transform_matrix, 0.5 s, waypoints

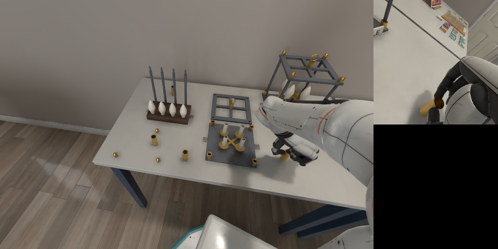R 510 -17 883, 2 -6 -100, 32 -95 6, 7, tips 25 45 154, 25 85 156, 9 61 95, -14 57 86, -30 57 77. Base. Head 27 49. Camera 11 191 1488, 58 29 -76, 45 -89 0
matrix: 0.947 0.320 0.022 0.510 0.321 -0.945 -0.057 -0.017 0.003 0.061 -0.998 0.883; gripper: 0.007; thumb: 0.025 0.045 0.154; index: 0.025 0.085 0.156; middle: 0.009 0.061 0.095; ring: -0.014 0.057 0.086; little: -0.030 0.057 0.077
base: 0.000 0.000 0.000
head: 0.464 0.861

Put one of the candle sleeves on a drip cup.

matrix: 0.720 0.693 0.044 0.531 0.694 -0.718 -0.044 0.074 0.001 0.062 -0.998 0.965; gripper: 0.000; thumb: 0.025 0.052 0.152; index: 0.026 0.078 0.153; middle: 0.009 0.062 0.090; ring: -0.014 0.059 0.080; little: -0.030 0.058 0.073
